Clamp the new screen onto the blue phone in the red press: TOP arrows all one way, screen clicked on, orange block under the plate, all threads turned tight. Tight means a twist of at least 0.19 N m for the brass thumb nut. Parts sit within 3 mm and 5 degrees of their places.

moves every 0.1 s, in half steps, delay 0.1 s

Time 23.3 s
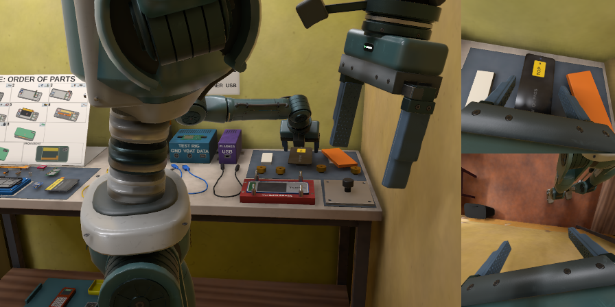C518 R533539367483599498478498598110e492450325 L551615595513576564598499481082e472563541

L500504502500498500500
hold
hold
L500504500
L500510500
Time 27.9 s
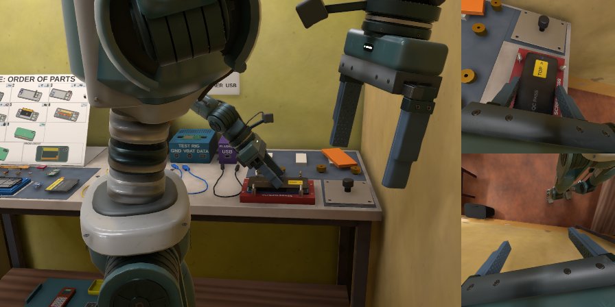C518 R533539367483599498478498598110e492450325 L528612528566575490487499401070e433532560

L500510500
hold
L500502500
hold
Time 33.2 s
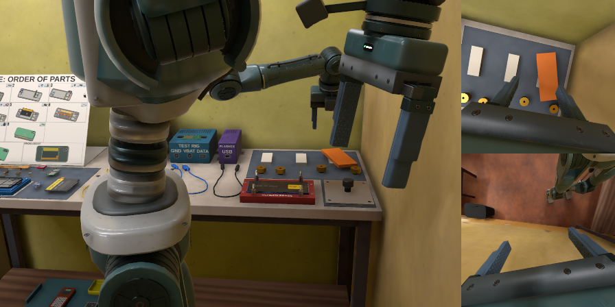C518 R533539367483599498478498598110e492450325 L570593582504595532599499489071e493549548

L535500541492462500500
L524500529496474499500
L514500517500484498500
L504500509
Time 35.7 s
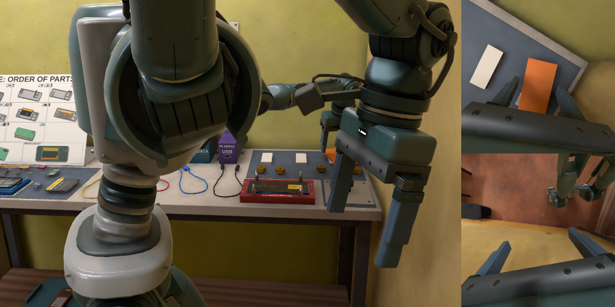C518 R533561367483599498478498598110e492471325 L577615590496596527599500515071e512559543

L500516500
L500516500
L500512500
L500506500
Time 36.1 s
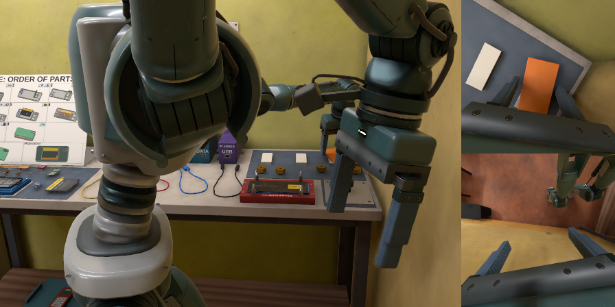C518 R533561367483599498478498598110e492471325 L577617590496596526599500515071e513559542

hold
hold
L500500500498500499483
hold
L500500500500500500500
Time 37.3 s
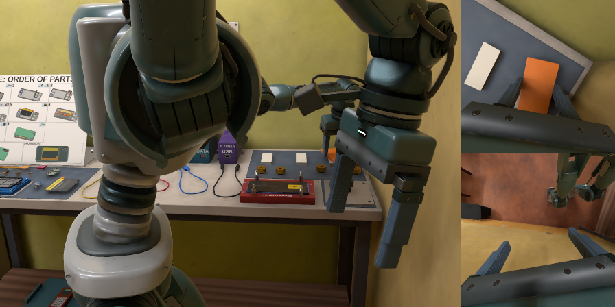C518 R533561367483599498478498598110e492471325 L577618590496597526599500516058e513559543

R500484500e500484500 L500486500e498486500
R500468500e502466501 L500466500e500468500
R500454500e500454500 L500450502e500454500
R500446500e494454501 L500444500e499454502
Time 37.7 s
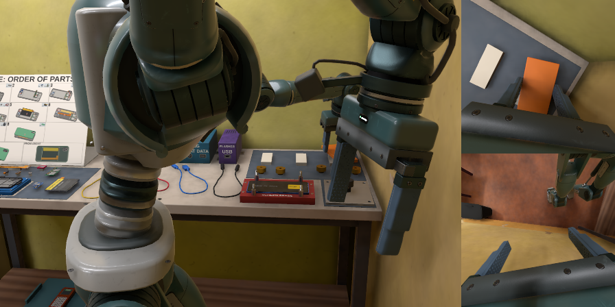C518 R533556367483599498478498598110e491468325 L577613590496597526599500515058e513556543

R500448500e494456501 L500446500e497456503
R500456500e498458500 L500454500e498458500
R500462500e502460500 L500460500e500460500
R500462500e502460500 L500462500e500460500
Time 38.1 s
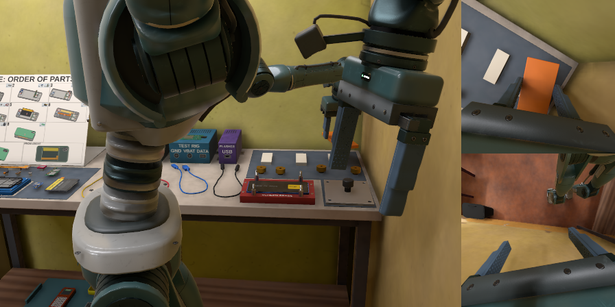C518 R533545367483599498478498598110e490459325 L577602590496597526599500516058e512547543

R500466500e504460499 L500464500e501460498
R500476500e510464498 L500476500e501464498
hold
hold
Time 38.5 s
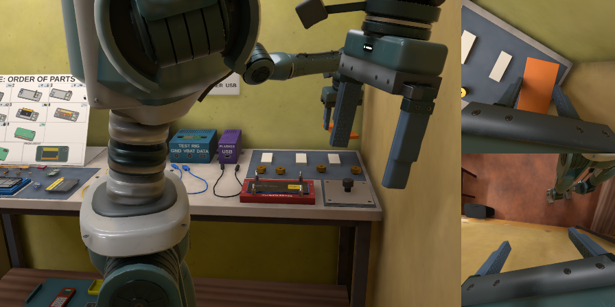C518 R533539367483599498478498598110e491450325 L577596590496597526599500515058e513538543

hold
hold
hold
L494500493500506500500
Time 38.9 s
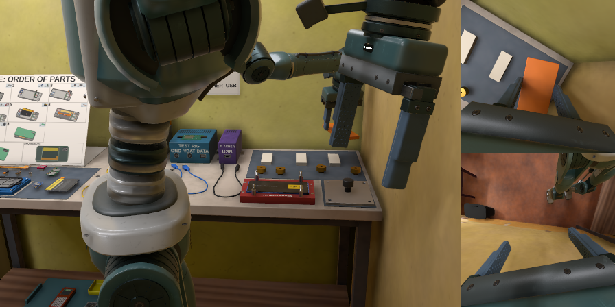C518 R533539367483599498478498598110e492450325 L577597590496597526599500515058e513538543

L488500484500516500500
L476502469500530500500
L468502452500542500500
L459504440498550500500
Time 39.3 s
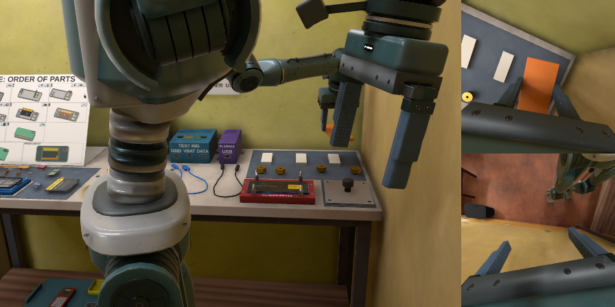C518 R533539367483599498478498598110e492450325 L574597586501596527600499500058e506544544

L456504437498554500500
L454506435498556500500
L453506433500558500500
L453506431500558500500
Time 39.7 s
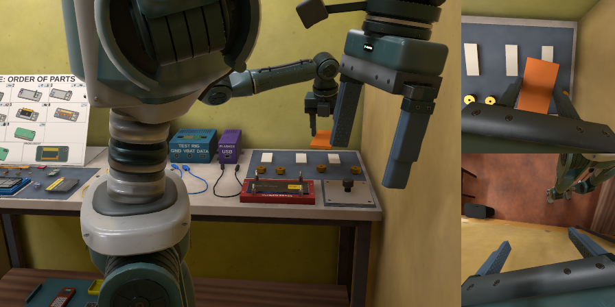C518 R533539367483599498478498598110e492450325 L564597573511596524593499462058e487552548

L453506431498558500500e427506513
L453506431499558502500e431500512
L455506433498558500500e435494513
L453508433498558500500
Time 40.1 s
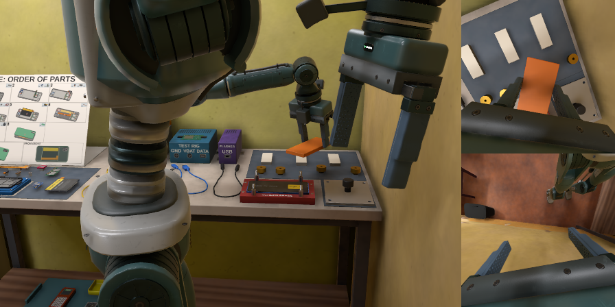C518 R533539367483599498478498598110e492450325 L553598556521596517565499424058e468553552

L453508433500556500500
L453510431500556500500
L453510431498556500500
L453512431499558502500
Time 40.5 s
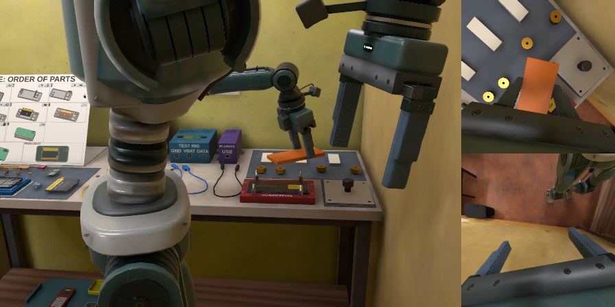C518 R533539367483599498478498598110e492450325 L544600544526596508534499406058e459550555

L454514435500556502500e464478511
L457516442500548500500e471484507
L466516453500538500500e477486506
L476516469500526500500e488492503
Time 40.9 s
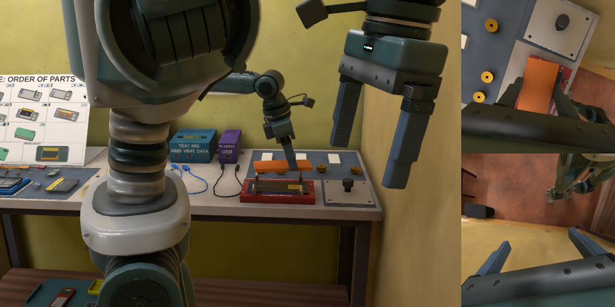C518 R533539367483599498478498598110e492450325 L535603531527596498497499400058e451545558

L487514480498516500500
L494510491
L498502499500502500500
hold
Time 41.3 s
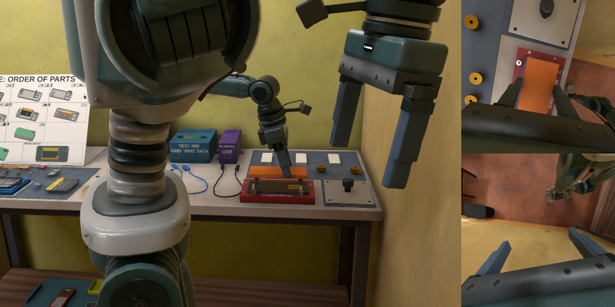C518 R533539367483599498478498598110e492450325 L532605527527596495487498401058e449544558

hold
L500510500
L500520500500500502500e506500501
L500528500e512496505
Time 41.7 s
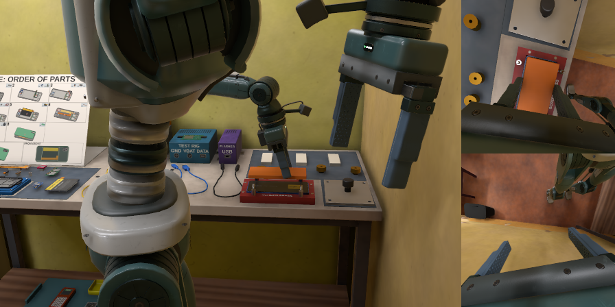C518 R533539367483599498478498598110e492450325 L532607527527596495486499401058e449544558

L502528501e507498502
L500526500
L500518500
L498514500
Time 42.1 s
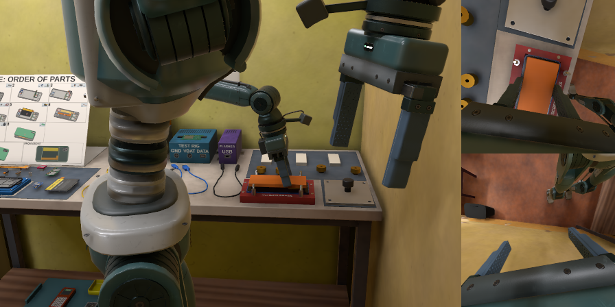C518 R533539367483599498478498598110e492450325 L533612527526596495486499401058e450545558

L500508500
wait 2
L500500500
hold
L500500500500500500510
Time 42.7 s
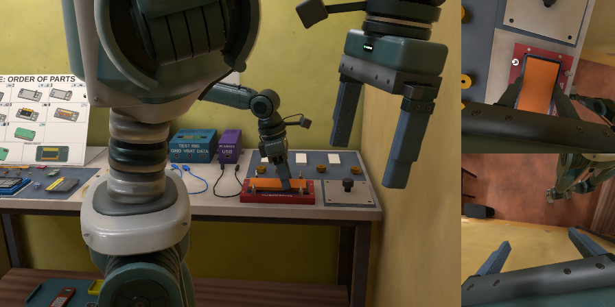C518 R533539367483599498478498598110e492450325 L533614527526596495486499401058e450546557

L500500500500500500508
hold
hold
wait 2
L502486500500496500500
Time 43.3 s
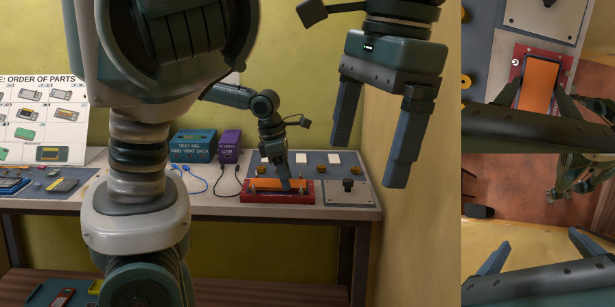C518 R533539367483599498478498598110e492450325 L533614527526596495486499401066e450546557

L508472500500490498500
L523464501501478496500
L535466500501464494478
L547472499500454492500
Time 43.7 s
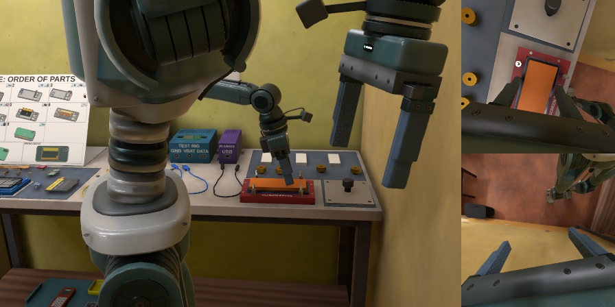C518 R533539367483599498478498598110e492450325 L536608527528596499498499400066e452547556

L549480498502450489500e528552462
L551486500502448489500e534556455
L549490500504450491500e540552453
L549494500504450491500e546548452
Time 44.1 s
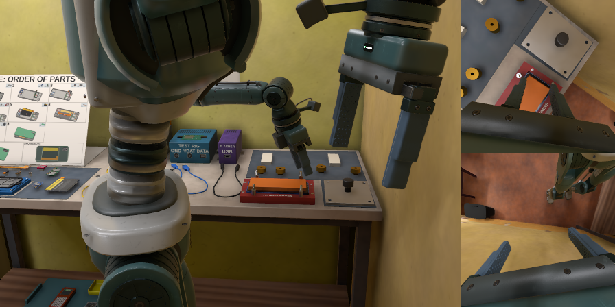C518 R533539367483599498478498598110e492450325 L545605527533594509529499404044e457556550

L548496501506448490500e549544449
L548498501506448490500e555540446
L548500501506448492500
L546504501509448494500
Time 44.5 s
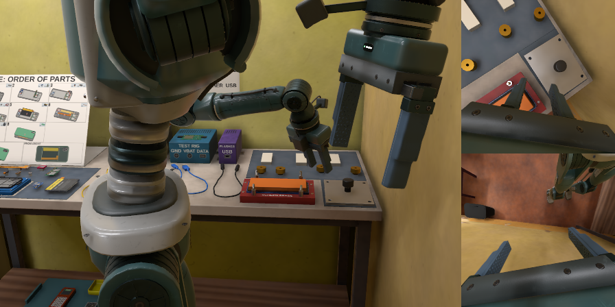C518 R533539367483599498478498598110e492450325 L555604528532591524562499422044e468565540

L546506501509448494500
L546508501509448494500
L541510500509450494500
L537510499509456496500
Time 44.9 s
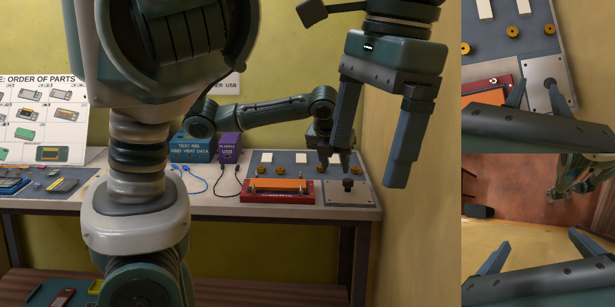C518 R533539367483599498478498598110e492450325 L564605528523589540587499451044e481569528

L531512499508464498500
L520512499506476499500
L510512500502486500500
hold
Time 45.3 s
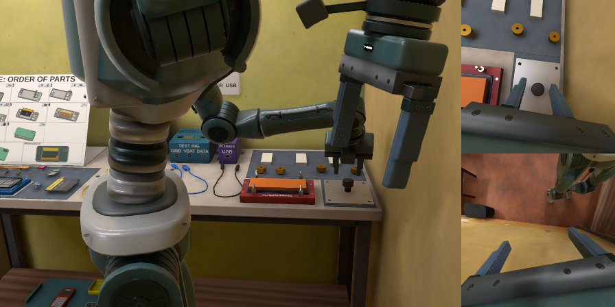C518 R533539367483599498478498598110e492450325 L571608528513586550597500476044e492569520

L502502501
hold
hold
L500510500502500500500
L500520498
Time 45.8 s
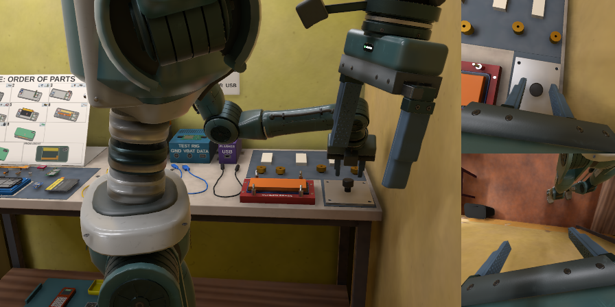C518 R533539367483599498478498598110e492450325 L571609528511586550598500478044e493569519

L500530498
L500534500
L500530500
L500520500
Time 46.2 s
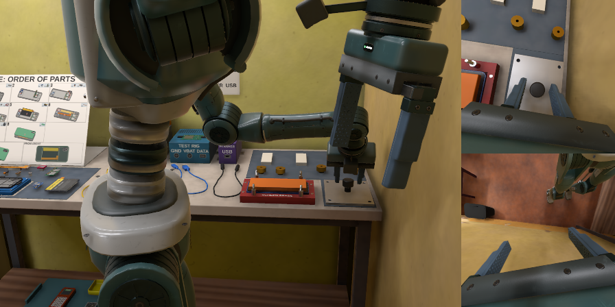C518 R533539367483599498478498598110e492450325 L571615528511585551598500479044e493570518

L500508500500500498500
hold
L500500500
L500500500500500500478
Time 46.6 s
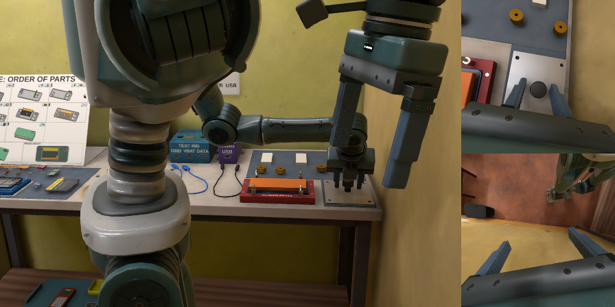C518 R533539367483599498478498598110e492450325 L571617528512585551598499479044e492570517

hold
L500500500
hold
hold
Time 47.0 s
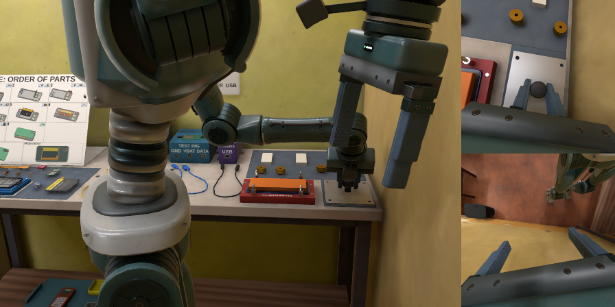C518 R533539367483599498478498598110e492450325 L571617528512585551598499479028e492570517

hold
L500500500500500500493
L500500500500500500504
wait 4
L498486500500502500500
L494470501500506500500
L482452502500520500500
L467444502500534500500e448504541
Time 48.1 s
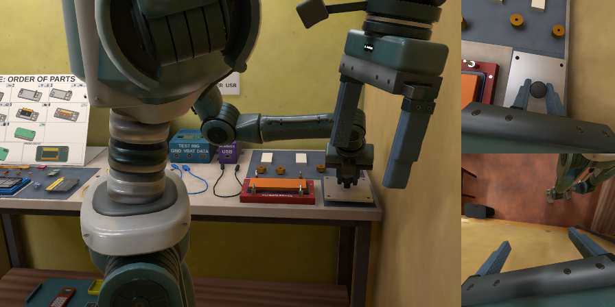C518 R533539367483599498478498598110e492450325 L570612528515585550596499472028e489570521

L457450502500546500500e430500552
L451462503500552500500
L450474504500554500500
L449482502500554500500
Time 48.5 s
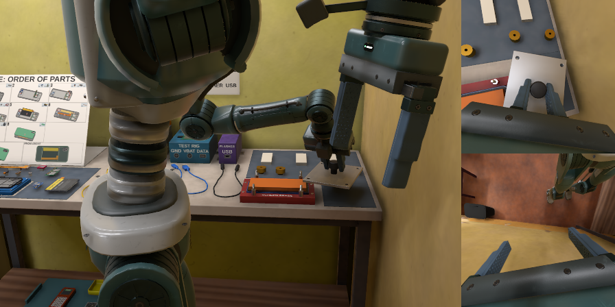C518 R533539367483599498478498598110e492450325 L561604529530585542583499444028e478570529

L449488500500554500500
L447490500502556500500
L447492500502554500500
L449496500500554500500e427428565
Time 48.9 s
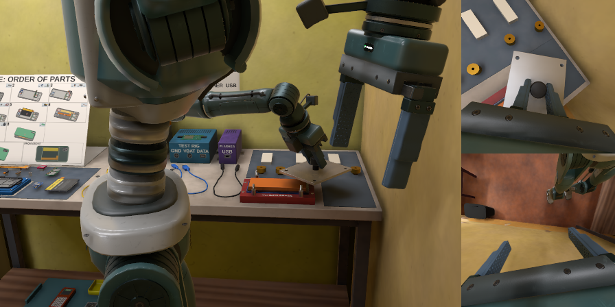C518 R533539367483599498478498598110e492450325 L550601529545585528554499416028e460561544

L446498499500554500500
L444500499500554500500
L446502499500554500500
L446502499500552500500
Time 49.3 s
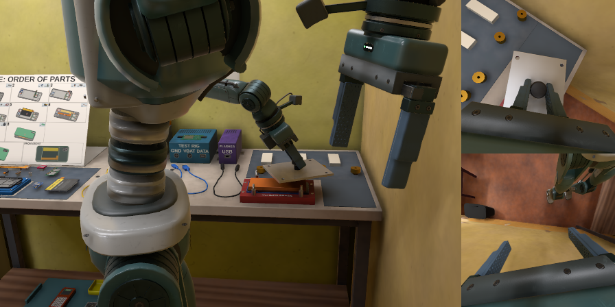C518 R533539367483599498478498598110e492450325 L539601528553585508517498401028e447543558

L452504499500546500500
L460504497500538500500
L473506498500526500500
L482504500500516500500
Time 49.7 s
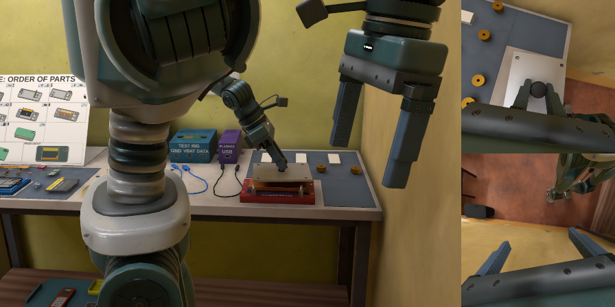C518 R533539367483599498478498598110e492450325 L530602527553584491486498401028e445521568

L492502500500508500500
L498500500
hold
hold
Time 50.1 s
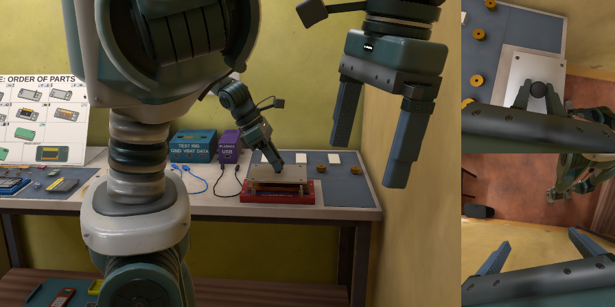C518 R533539367483599498478498598110e492450325 L528603527552584488480498402028e446516569

L500502500
L500506500
L500510500
L500512500
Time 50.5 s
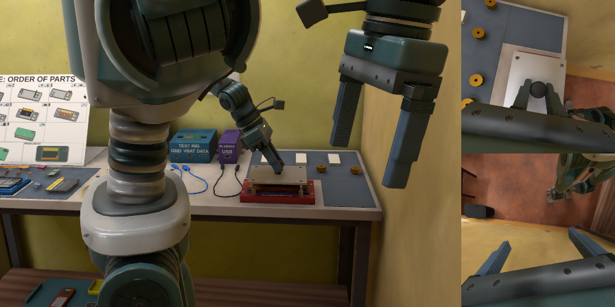C518 R533539367483599498478498598110e492450325 L528604527552584488481498402028e446517569

L500514500
L500514500
L500514500
L500510498e492518492
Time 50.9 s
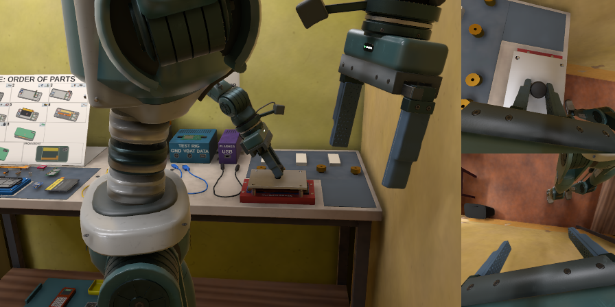C518 R533539367483599498478498598110e492450325 L528608528552584488481498402028e445522567

L500506500
hold
L500500500
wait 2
L500500500500500500516
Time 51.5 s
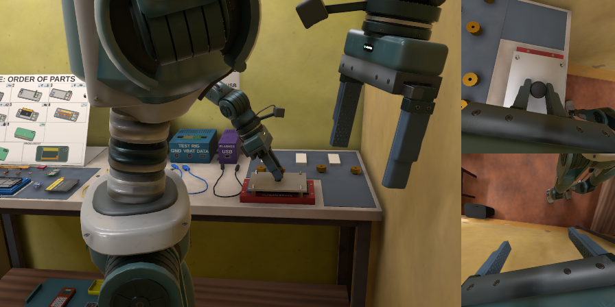C518 R533539367483599498478498598110e492450325 L528608527552584488481498402028e444524567

hold
hold
hold
hold
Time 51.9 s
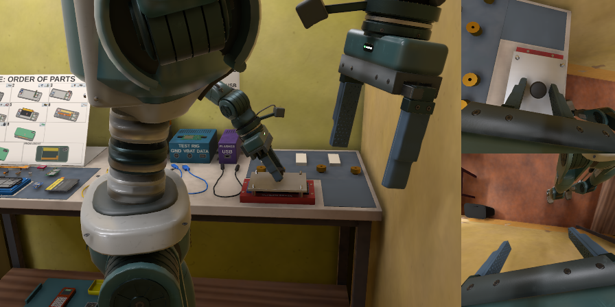C518 R533539367483599498478498598110e492450325 L528608527552584488481498402044e444524566

hold
L500488500495490503500
L500472502485476508500
L506452509475452514500
L512442516464430521500
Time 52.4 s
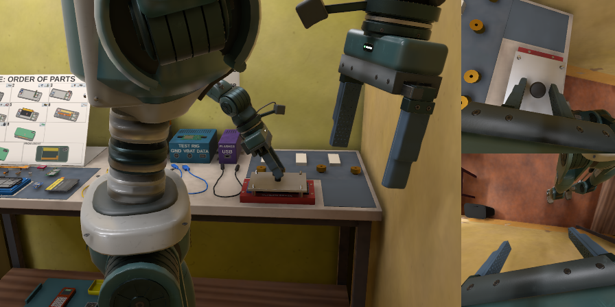C518 R533539367483599498478498598110e492450325 L528605528550586488493491401044e445519568

L523446527459412524500
L534458539455402527496e505528495
L544478547457398527500e506576482
L550494554461396528500
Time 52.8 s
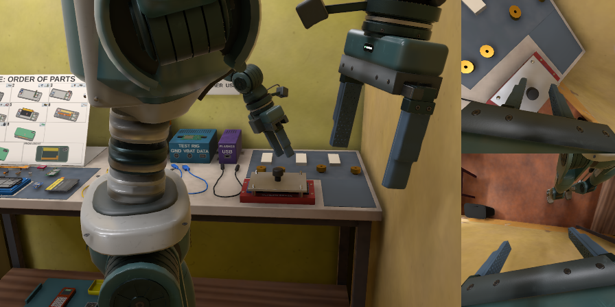C518 R533539367483599498478498598110e492450325 L533595533541591491548470417041e447518569

L557512558465394527500
L560526560469394526500
L558536560475396525500
L556542563479392524500
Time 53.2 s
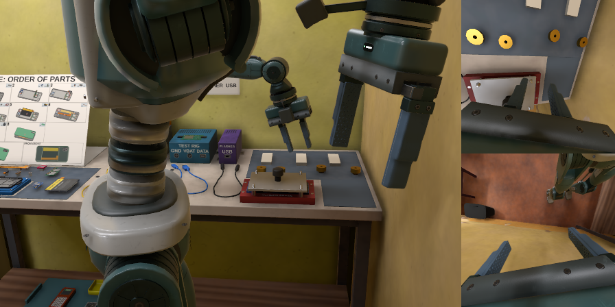C518 R533539367483599498478498598110e491450325 L546598547526596493596473493040e459543560

L553546559483392523500
L550550556487390522500
L543548549491390521500
L533544542494392520500
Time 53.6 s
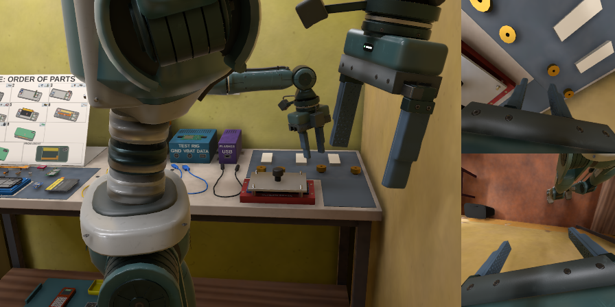C518 R533539367483599498478498598110e491450325 L556606557515599496581491558040e473551554

L522536530498402517500
L511526520501420514500
L505516511502442510500
L501508506503464505500
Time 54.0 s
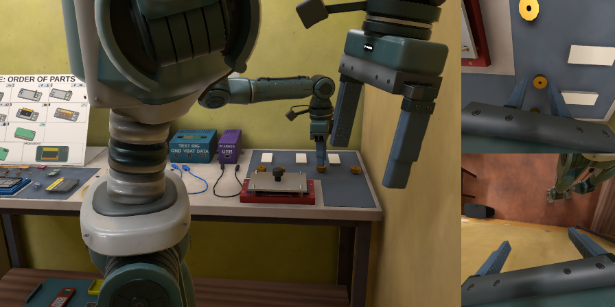C518 R533539367483599498478498598110e492450325 L561615564502600498519501598040e489555546

L499502502502484501500
hold
L498500500500500500500
hold
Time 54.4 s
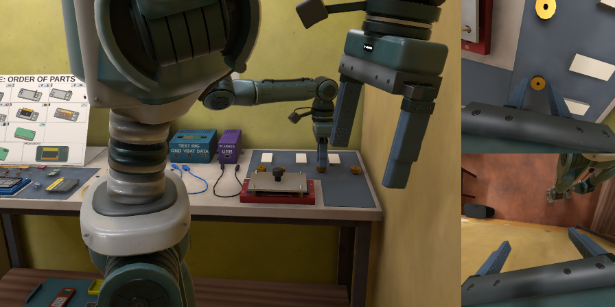C518 R533539367483599498478498598110e492450325 L561615564501600499508501600040e489555545

L500502500
L500506500
L500512500500502500500
L500520500
L500522500
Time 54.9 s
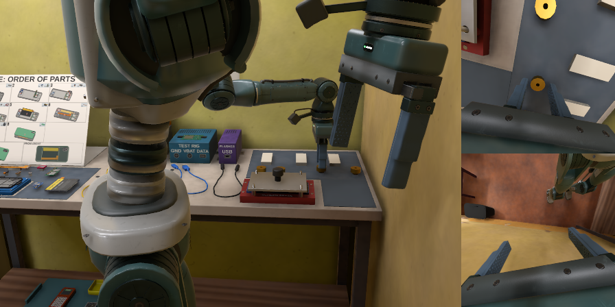C518 R533539367483599498478498598110e492450325 L561617564501600499509501600040e489555545

L500518500
L500512500
hold
L500502500
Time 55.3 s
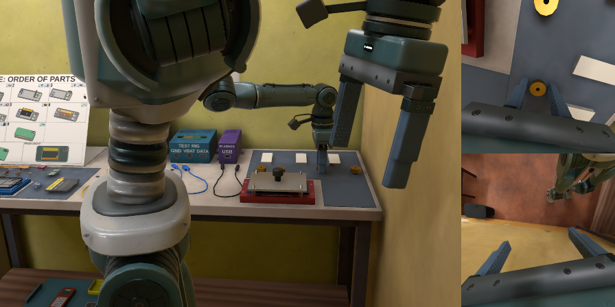C518 R533539367483599498478498598110e492450325 L561620564501600499509501600040e490556544

L500500500500500500484
hold
L500500500
hold
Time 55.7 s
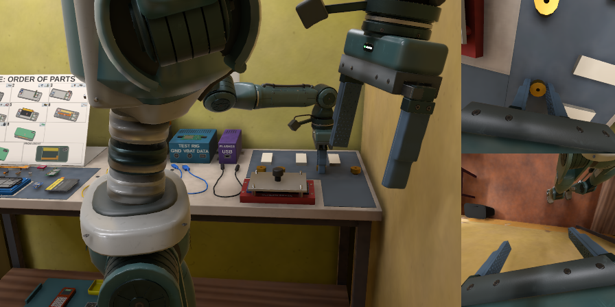C518 R533539367483599498478498598110e492450325 L561621564501600499509501600027e490556544

hold
hold
L500496500500486500500
L498488499500468500500
L490478494500442500500
